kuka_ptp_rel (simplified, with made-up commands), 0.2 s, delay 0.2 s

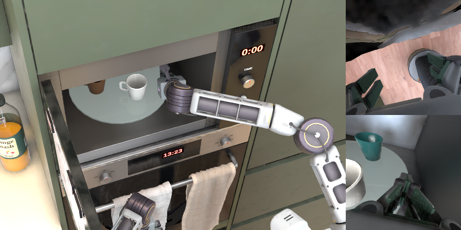R joints 121 2 -107 63 -111 71 -103, 786 53 1398, 84 -14 -53, -17 -99 -1, 0. L joints 38 60 -47 123 68 -98 52, 450 258 993, 0 0 -100, 0 -100 0, 112. Torso joints 446. Camera -393 569 2807, 57 -27 -78, -37 -93 5

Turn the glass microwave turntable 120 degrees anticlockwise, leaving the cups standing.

R: PTP_REL {A1 0.98, A2 0.03, A3 0.66, A4 0.11, A5 0.63, A6 0.91, A7 -0.58}
R: GRIP(0.1)
L: PTP_REL {A1 -0.11, A2 0.21, A3 0.08, A4 0.21, A5 0.05, A6 0.12, A7 0.03}
